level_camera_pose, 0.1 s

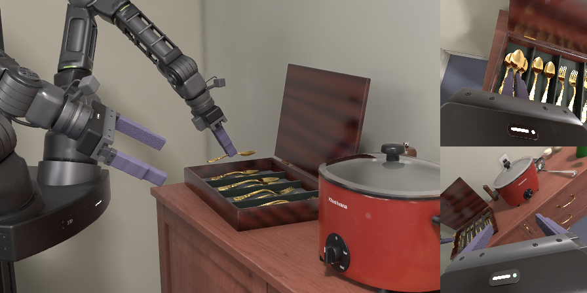R -119 272 1121, 82 52 24, 8 30 -95, 110. L 16 403 1733, 46 87 19, 38 0 -93, 6. Camera 498, -1 22 98, 100 3 0
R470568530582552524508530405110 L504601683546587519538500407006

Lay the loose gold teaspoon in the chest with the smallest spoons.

L504602683546587519538500407000
